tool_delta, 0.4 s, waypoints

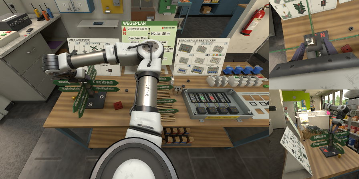R -306 433 456, 0 83 56, 100 -1 1, 61. Base. Camera 1463, 0 76 65, 100 0 0

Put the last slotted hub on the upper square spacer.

R500501483500500500500
